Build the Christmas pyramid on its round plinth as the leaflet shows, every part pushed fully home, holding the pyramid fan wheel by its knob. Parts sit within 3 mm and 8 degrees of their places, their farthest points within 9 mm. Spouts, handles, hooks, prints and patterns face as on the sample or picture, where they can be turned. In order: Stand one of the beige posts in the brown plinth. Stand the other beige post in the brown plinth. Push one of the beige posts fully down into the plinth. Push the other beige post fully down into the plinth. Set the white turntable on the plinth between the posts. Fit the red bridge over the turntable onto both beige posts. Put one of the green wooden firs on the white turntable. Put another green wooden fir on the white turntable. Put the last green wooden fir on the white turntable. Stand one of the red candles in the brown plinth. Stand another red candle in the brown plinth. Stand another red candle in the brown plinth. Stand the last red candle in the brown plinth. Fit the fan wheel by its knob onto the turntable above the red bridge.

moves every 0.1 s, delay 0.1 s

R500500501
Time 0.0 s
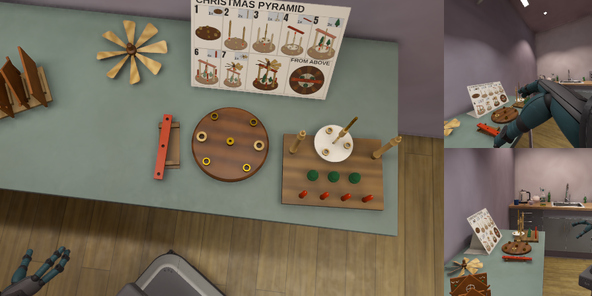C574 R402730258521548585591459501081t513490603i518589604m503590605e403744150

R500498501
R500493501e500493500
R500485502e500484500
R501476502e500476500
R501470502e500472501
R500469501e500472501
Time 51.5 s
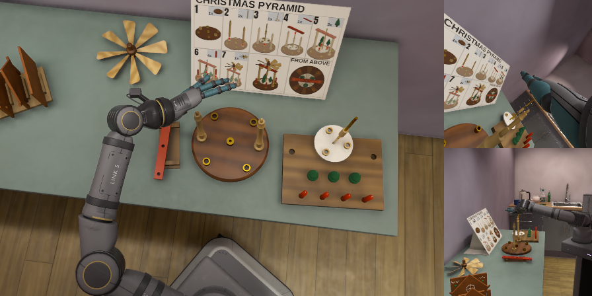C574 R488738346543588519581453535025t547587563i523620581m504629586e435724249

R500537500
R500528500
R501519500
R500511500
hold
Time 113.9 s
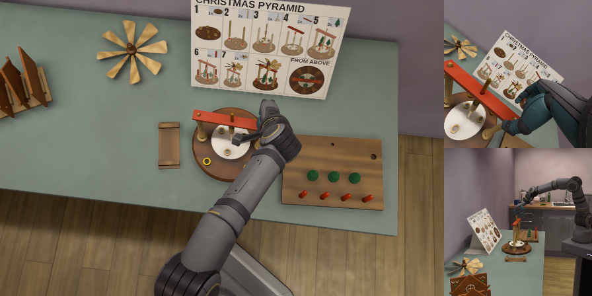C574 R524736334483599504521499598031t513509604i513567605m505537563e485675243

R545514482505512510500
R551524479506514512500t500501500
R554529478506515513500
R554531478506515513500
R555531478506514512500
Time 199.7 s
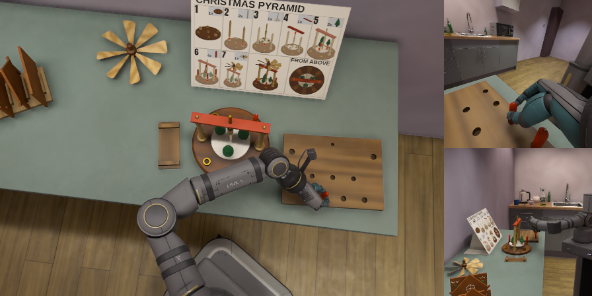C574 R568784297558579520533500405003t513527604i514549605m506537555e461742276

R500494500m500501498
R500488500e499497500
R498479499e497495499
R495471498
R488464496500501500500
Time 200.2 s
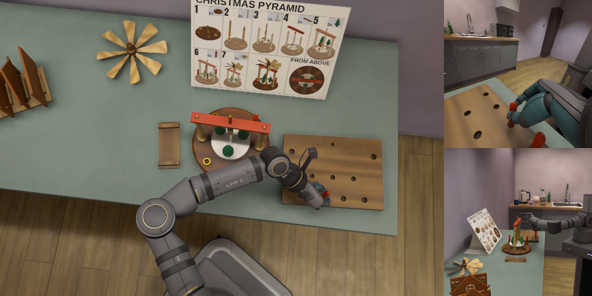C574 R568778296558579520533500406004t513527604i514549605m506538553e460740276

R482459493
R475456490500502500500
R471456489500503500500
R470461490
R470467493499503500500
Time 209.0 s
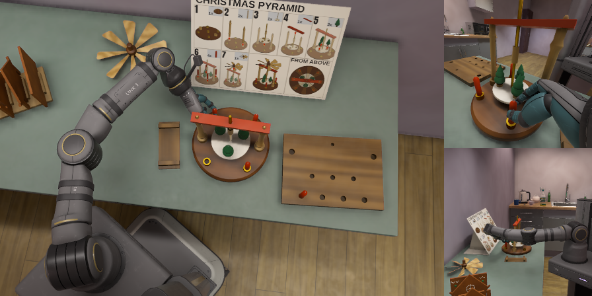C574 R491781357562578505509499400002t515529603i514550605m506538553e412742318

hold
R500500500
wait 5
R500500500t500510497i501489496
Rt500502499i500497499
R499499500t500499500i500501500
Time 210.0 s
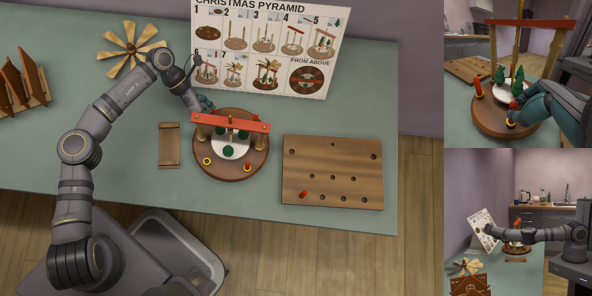C574 R491781357562578505509499400004t514528604i514550605m506538553e412742318

R498498500t500499500i500502500
R496495500t500499500i500502500
R493490500t500498500i500502500
R490480500t500493500i500507500m500499502
R489471500t499489500i499511500m500500505
R497459502500499499500m500500506
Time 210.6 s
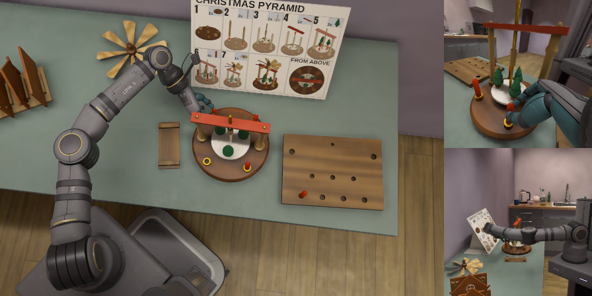C574 R489775358562578505509499400014t514521604i514558605m506537555e409739318

R507450504500498499500t499494501i499506500m500500505
R519442506500497498500m499500505
R527440506501497498500
R533440504501496498500t499499500
R537443499501496498500m500500501
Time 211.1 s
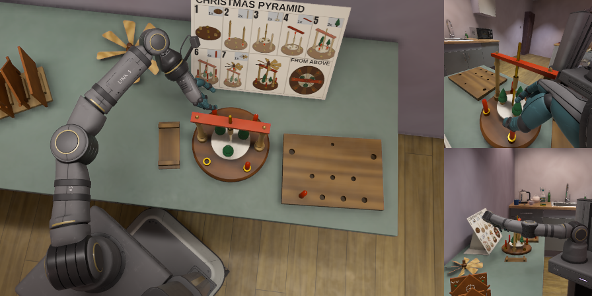C574 R495754360563577508512500401023t513515605i513564605m505537561e417728318

R542449489500496498500
R546456480500496498500e525484494
R549464470500496498500
R549472462501496498500
R548480456501496498500
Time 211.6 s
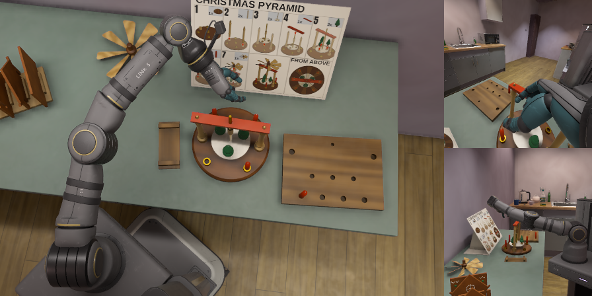C574 R514734353564576512518500402023t513514605i513564605m505537562e427720316

R547486452501496498500
R545493449500496498500
R544498448500497497500e504498499
R541505446500497497500e505501500
R538512445500497498500e505502499
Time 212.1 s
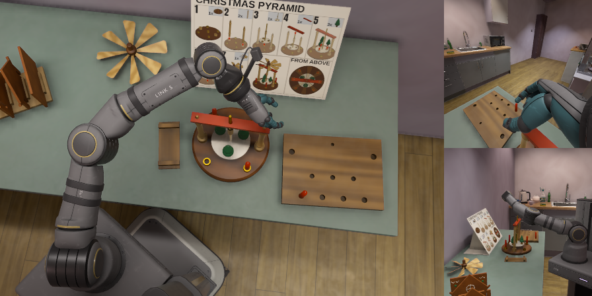C574 R536730330566574516524500403023t512514605i513564605m505537562e428717315

R531524445500497498500
R523534448500497498500
R513544453500497498500
R504551459500497498500
R497557465
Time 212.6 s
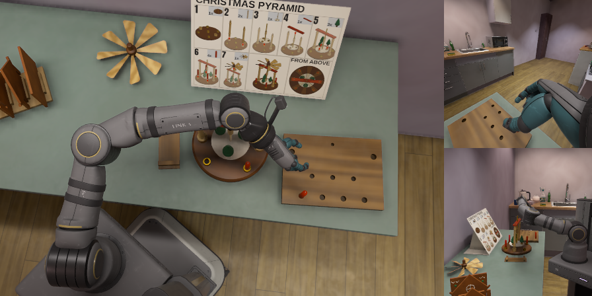C574 R546743310566572520528500404023t512514605i513564605m505537562e428719315

R493560470500498499500
R493558475500498499500
R496554478500498499500
R500547484
R505540489500499499500
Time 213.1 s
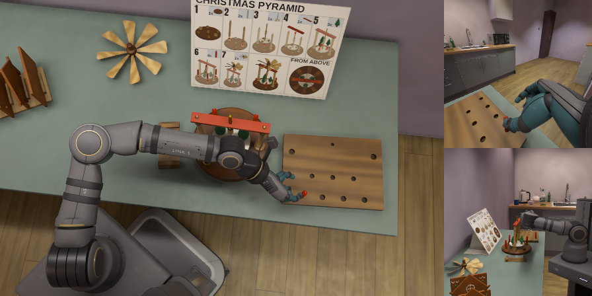C574 R545768298567571522532500405023t512514605i513564605m505537562e426725317

R509530495
R511521499
R508511501
hold
hold
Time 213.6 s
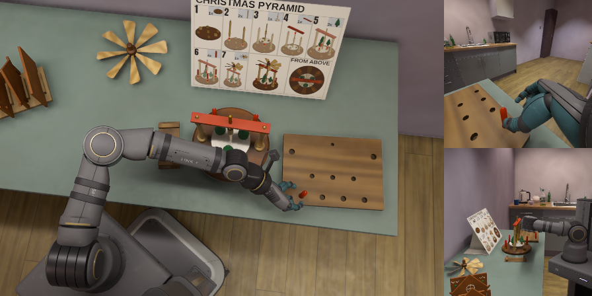C574 R548779296567571522532500405023t512514605i513564605m505537562e430729317

hold
hold
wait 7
R505506502t500501500
R510512503t500506499i500495499
R512515504t500503500i499498500
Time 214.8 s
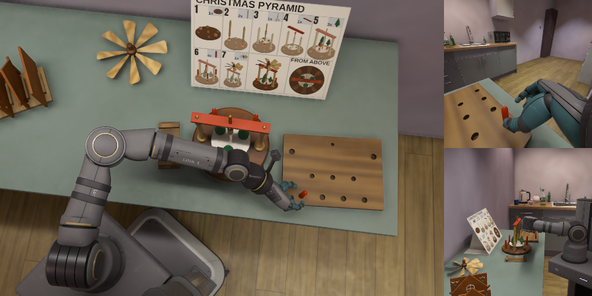C574 R550780297567571523532500405022t513516604i513563605m505537562e432731316

R510512504t500504500i500497500
R506507503t501510499i501491499m500500498
R504504502t500501500i500499500m500500501
Rt501507499i501493499m500500499
Rt499495501i499504501m500500501
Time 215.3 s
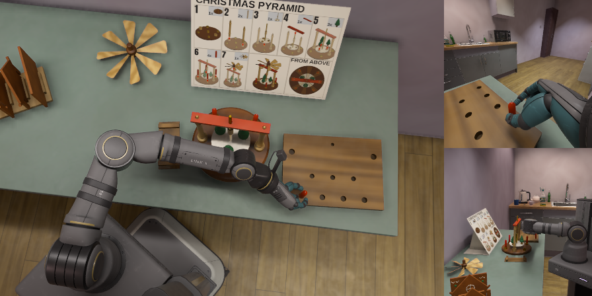C574 R553784298567571523532500405012t513522604i513557605m505537562e435735316

Rm500500501
hold
Rt500498500
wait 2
Rt500506500i500494500
hold
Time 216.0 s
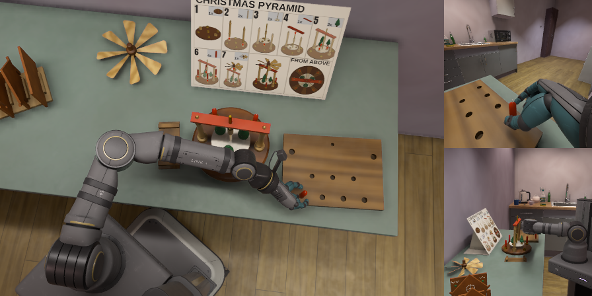C574 R553784298567571523532500405016t513520605i513559606m505537563e435735316

Rt500506500i500494500
Rt500505500i500493500
Rt500505500i500494500
Rt500505500i501493500
Rt500502500
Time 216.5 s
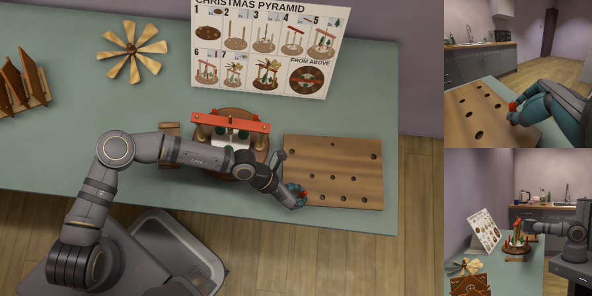C574 R553784298567571523532500405004t513527605i513550606m505537563e435735316

Rt500504498i501494498m500500499
Rt501509497i502490496m500500497
Rt501512496i502489495
Rm500500497
Rt501509498i501493498m500500497
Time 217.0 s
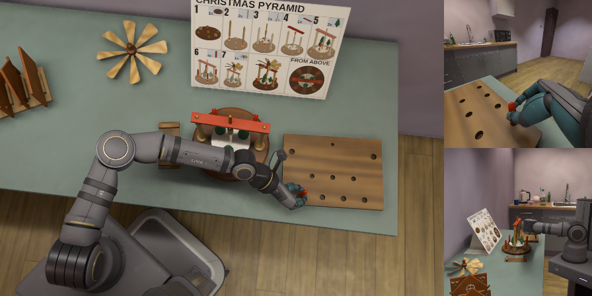C574 R553784298567571523532500405003t513527604i514549605m505537560e435735316

Rt501505499i500496499
Rm500500497
hold
hold
R499493500
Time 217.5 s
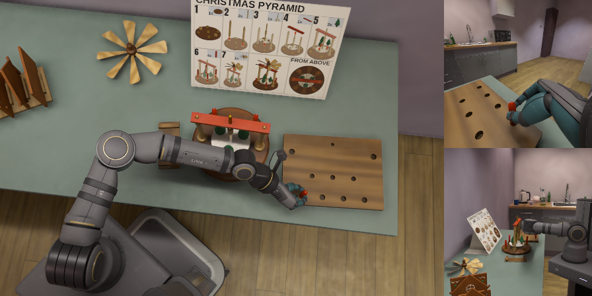C574 R553784298567571523532500405004t513527605i513550606m505537556e435735316

R499487500
R496479500e495489501
R490474498e489484502
R477475495e477481504
R463479491501499500500e466475504
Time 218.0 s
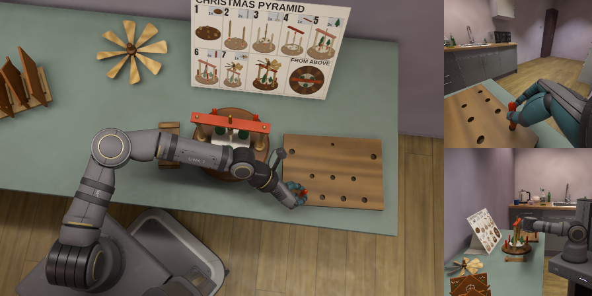C574 R549775297567571523532500405004t513527605i513550606m505537556e432729316

R449486491
R440492493t501506498i501494498
R436495499t501507498i501493498
R436496506499500500500t501508497i501492497m500500499
R437495512t501509497i502491497m500501498
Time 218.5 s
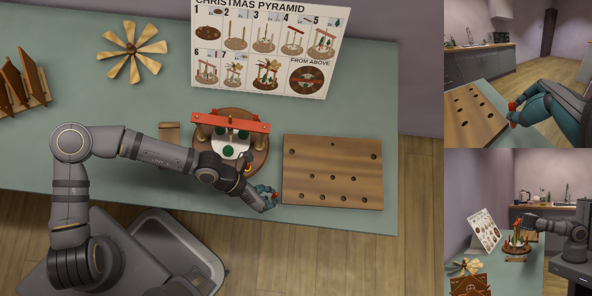C574 R524772296567570524534500406003t513527604i513549605m505537556e409722317

R438495517t501510497i502490497
R439495521t501511497m500500498
R440495525500500500500i501490496
R443495530i501489496m500500499
R447496534
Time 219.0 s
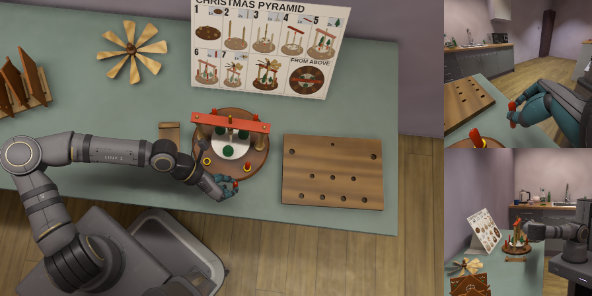C574 R500770304567570524534500406003t513527604i513549605m505537553e381729308

R455497537
R464499538
R474503536499499501500
R483508531
R492513523t501508498i501493498
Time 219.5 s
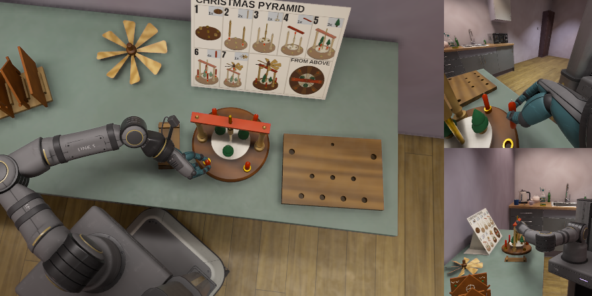C574 R486771319566571524535500406003t513527604i513549605m505538553e371735301

R499514515500500500500t501505499i501496499
R501511507m500500502
Rm500499502
R500501501m500499502
hold
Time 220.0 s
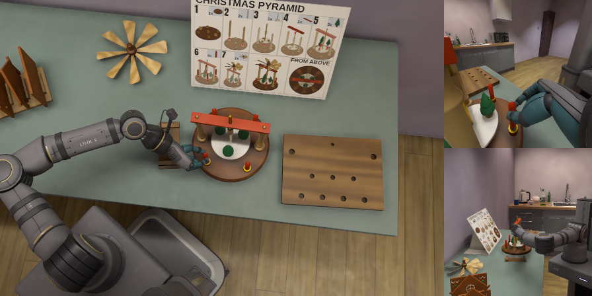C574 R485774323566571524535500406004t513527605i514550606m505537555e372737302

hold
hold
R500500500
R501500500
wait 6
R500501500
R499503500499500499500
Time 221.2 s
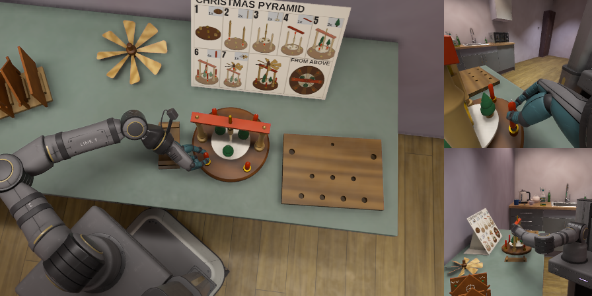C574 R486775323566571524535500406004t513527605i514550606m505537555e373737302

R499505500
R499505500
R500505500
R500504500
R500504500
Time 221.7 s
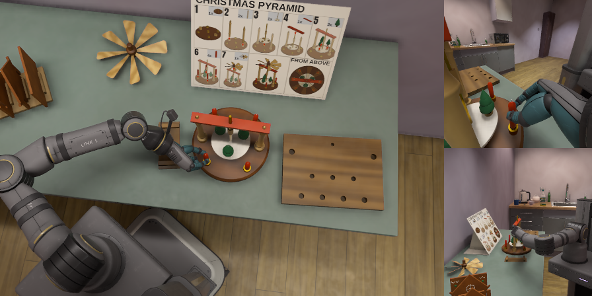C574 R485777322567570524535499406004t513527605i514550606m505537555e373739302

R500505500
R500505501
R500506501
R500505501t499506498i500494498m500500501
R500506500t499507498i500493498
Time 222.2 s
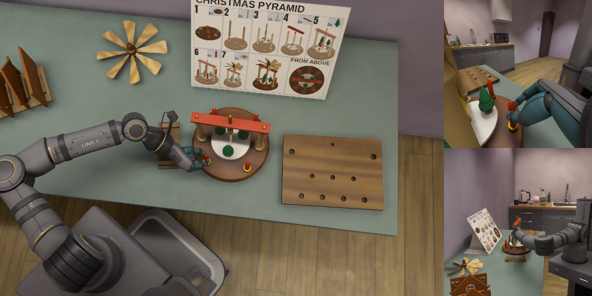C574 R485779322567570524535499406003t514527605i514550606m505537555e373739302

R500499500t499508497i501492497m500501499
hold
Rm500500498
Rt500508498m500500498
hold
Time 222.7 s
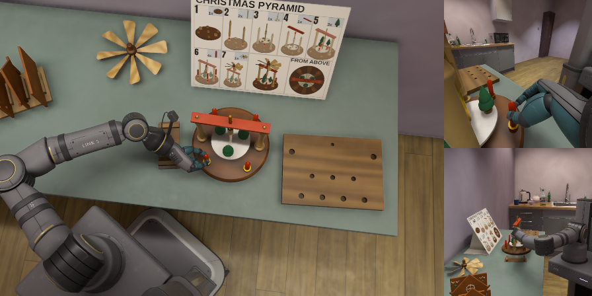C574 R486779322567570524535499406004t513527604i513549605m505537553e373739302

hold
Rt501511496i502489496
R499501500501500501500t502516494i503484494
R499502500t501517494
R499503500501500502500t501515495
R500504500501500501500t500510497i501489496
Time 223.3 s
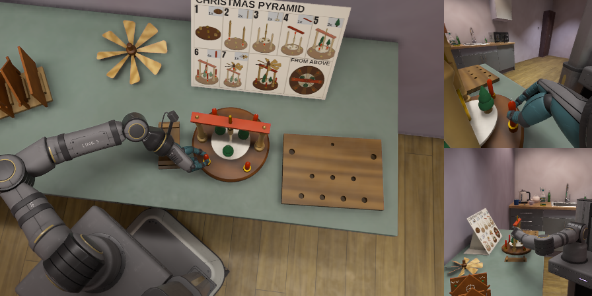C574 R485779322566571524535500406003t514528604i514549605m505538553e373739302

R500505500
R500506501t500512496i501488495
R500506501t500514496i502486495
R500506501t500515495i503485494
R500506501t500516494i503484493
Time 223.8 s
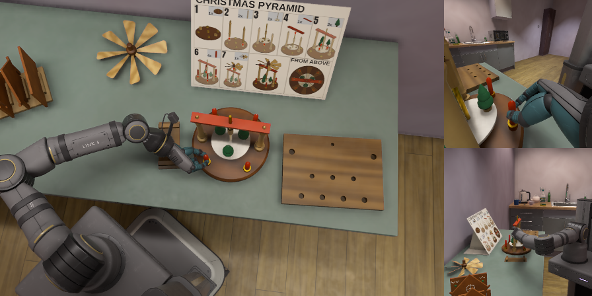C574 R485780322566571525535501406003t514528604i513549605m505537553e373739302

R500506501
R500506501
R500506500
R500500501500500500500
hold
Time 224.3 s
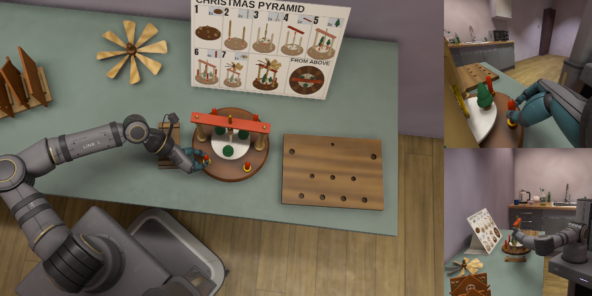C574 R485781322566571525535501406003t515528604i515548605m505537553e373739302

hold
hold
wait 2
R499500500499500501500t500514495i501486495
Rt500506498i500494498
R499500500t500499500i501500500
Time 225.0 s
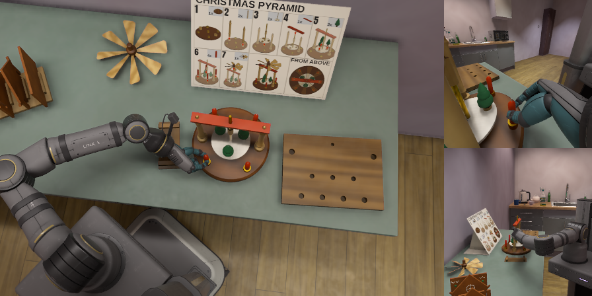C574 R485781322566571525535501406003t514528604i513549605m505537553e373739302

R498499500500500500500i501501500
R496496499t500498500i501502500
R492492498t500498500i500502500
R486486497500499500500t500496500i500505500
R478482499499497500500t499490500i499510500m500499504
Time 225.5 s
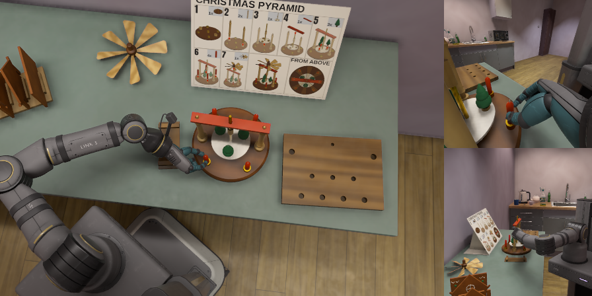C574 R482778322566571525535501406009t514524604i514554605m505537553e371738300

R470482508497492500500t499488500i499513500m500499506
R464486519495486501500m500499506
R463492529493482501500i499506500m500500505
R465497534492480501500m500500504
R469499536492479501500
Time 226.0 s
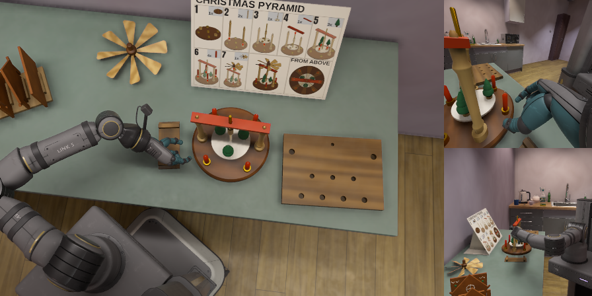C574 R468773330559574532552495415025t513513604i513566605m505536561e362735290

R471500537492479501500
R474500536492479501500
R476500536493479501500
R478500535493478501500
R480500534493478501500
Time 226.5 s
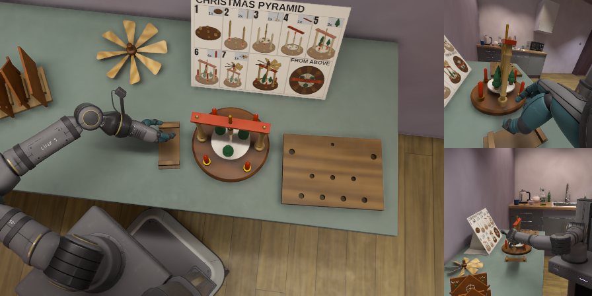C574 R456774347545579541578486439026t513513604i513566605m505536562e359732285

R481501534492478501500
R482500534492479501500
R483500534492479501500
R484500533493479501500
R484500532493479502500
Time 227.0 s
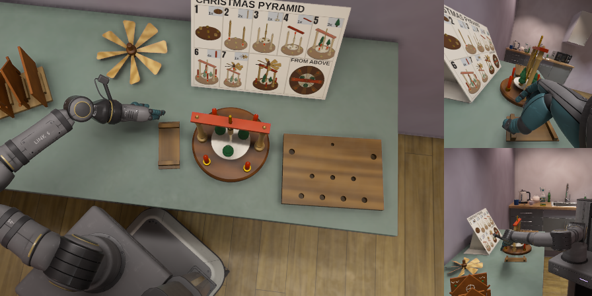C574 R448774361531585543593482469026t513513604i513566605m505536562e361727286

R484500532493478502500
R485500532492478501500
R486500532492478501500
R486500532493479501500
R487500532493479502500
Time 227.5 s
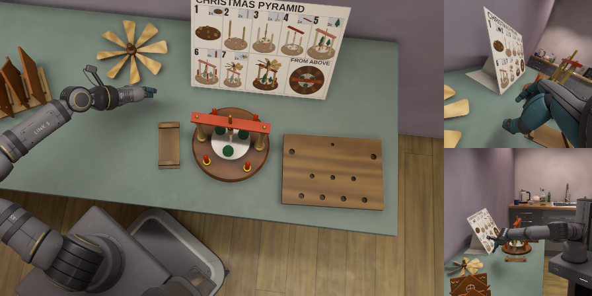C574 R441774374517590540598482499026t513513604i513566605m505536562e365718290

R487500532493479501500
R487500533492479501500
R487500533493479501500
R488500533493478502500
R489499533493478502500
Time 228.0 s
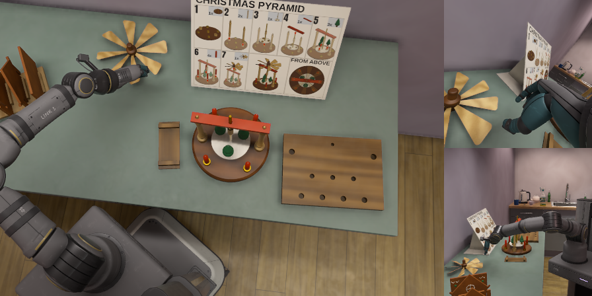C574 R435775387504594533594485531026t513513604i513566605m505536562e374710296

R490499534492479502500
R490499535492479501500
R491500535493479501500
R491501536493478501500
R492503536493478502500
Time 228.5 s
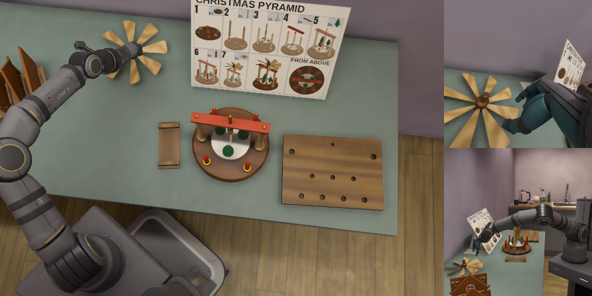C574 R430775404493598520577493563026t513513604i513566605m505536562e389706305

R492507535493479502500
R493511531494481502500
R494514523495486501500
R495516515497491501500
R497512507
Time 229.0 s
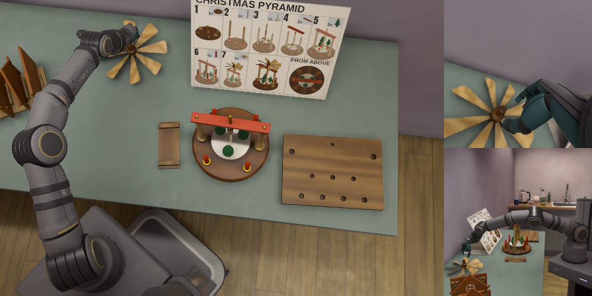C574 R428780414488599510562499579026t513513604i513566605m505536562e402713313

R499506503500498501500
R499501501500499500500
hold
hold
R500500499
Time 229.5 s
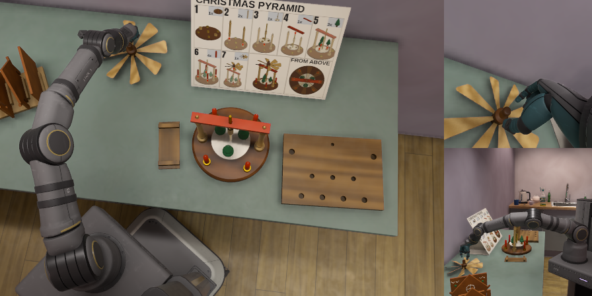C574 R427781415488599509560500580026t513513604i513566605m505536562e403715314

hold
hold
hold
R499508501t500503501i500497500
R498516502t500503500
R498520503t501509499i501491499m500500499
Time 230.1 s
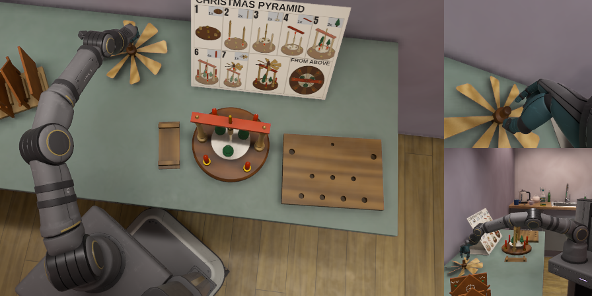C574 R427784415488599509560500580023t513514605i513564606m505536562e403716314

R498517502t500501500i500498500m500501500
R498511501t500507499i500493499m500500499
R499506500t499499500i499502500m500500501
R499503500i500502500
Rt500497501
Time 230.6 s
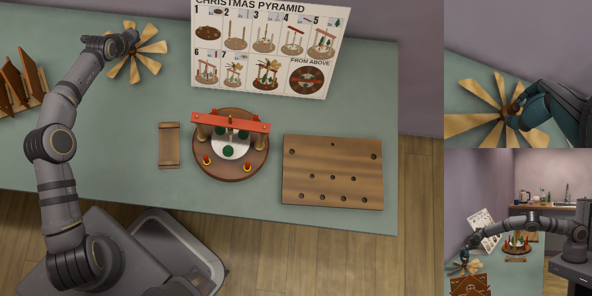C574 R426789415488599509560500580017t513519604i513560605m505536562e403719315

hold
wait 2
Rt500504500i500498500
Rt500507500i500496500
R499499501
Rt500506500i500496500
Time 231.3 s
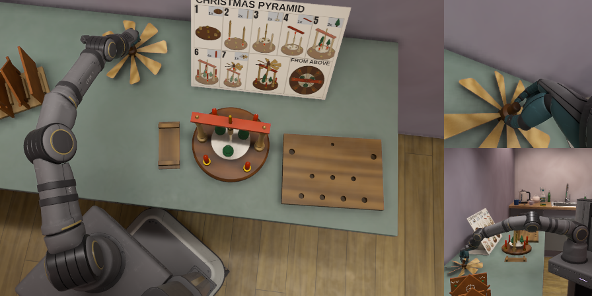C574 R426789415488599509560500580012t513523605i513558605m505536562e403719315

Rt500505500i500496500
R500500500t500505500i500496500
Rt500505500i500496500
Rt500505500i500496500
Rt500503499i500498500
Rt500507497i501494498m500500498
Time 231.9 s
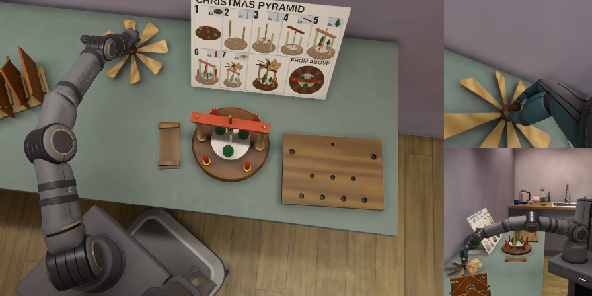C574 R426789415488599509560500580006t513527605i513555606m505536562e403719315

Rt500511496i501490497m500500497
Rt501511496
Ri501489497m500500497
Rm500500497
hold
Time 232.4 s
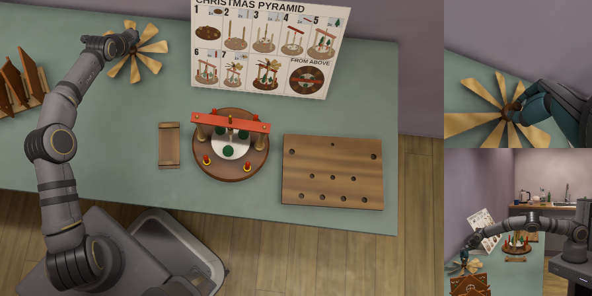C574 R426789415488599509560500580004t513529604i513554605m506537558e403719315

Rm500500497
hold
hold
R500494500t501512496i502488496m500500498
R500487499m500500498
R501477497500502500500
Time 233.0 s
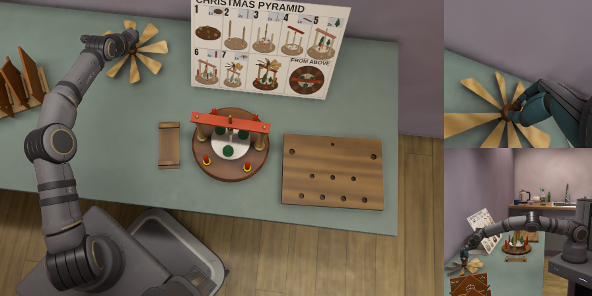C574 R426786415488599509560500580004t513528604i513554605m506537554e403719315

R502470494500505500500m500501498
R505460489501510500500
R507453484501514500500e482476486
R510447479501518500500
R512443476500520499500
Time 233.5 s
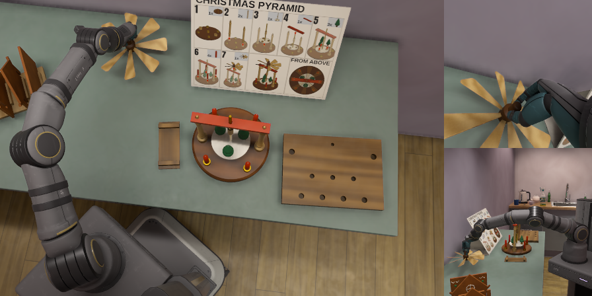C574 R429771411489599512571499570005t513528604i513554605m506538552e398709310

R514441474500521499500
R515442472500521499500
R518444469501521499500
R522447466501521499500
R526452463500521500500
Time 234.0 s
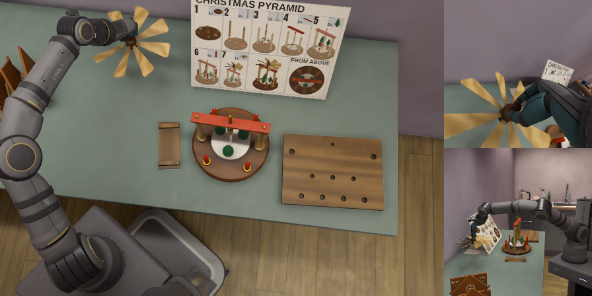C574 R437744397495598517591498542005t513528604i513554605m506538552e393699302

R530456461500520500500
R533461459500519499500
R536465458500518499500
R538469456500517499500
R540473455500516500500
